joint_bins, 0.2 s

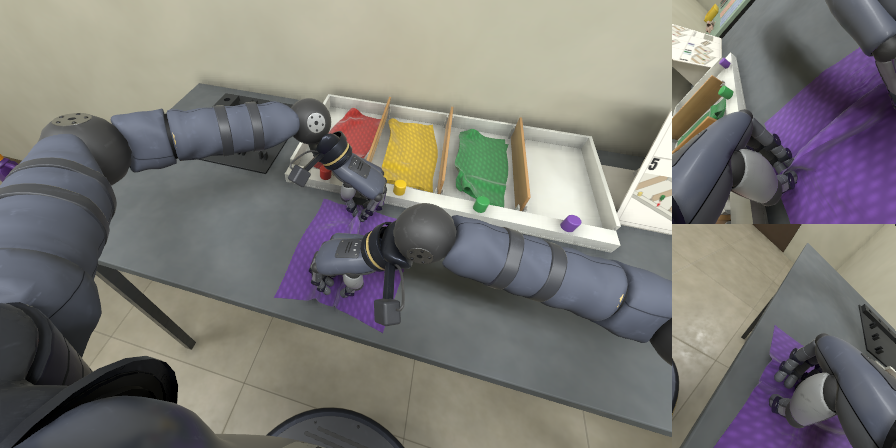R joints 65 18 -85 112 67 -58 1, 354 110 10, 1 2 -100, -2 100 2, 15, tips 15 32 124, 21 62 125, 4 62 125, -13 62 122, -28 64 109. L joints 76 44 -88 91 108 -54 -52, 531 116 9, 3 -2 -100, -3 100 -2, 0, tips 13 -32 123, 20 -47 124, 4 -46 125, -13 -47 122, -28 -49 109. Torso joints 593. Base. Head 20 52. Camera 120 26 511, 58 21 -79, 34 -94 0

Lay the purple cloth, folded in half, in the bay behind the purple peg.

130 127 129 129 129 126 130 60 128 125 128 128 131 128 128 131 128 128 132 128 128 131 128 128 128 128 128 128 128 128 0 128 128 128 128 128 128 128 128 128 128 128 128 128 128 128 128 128 128 128 128 128
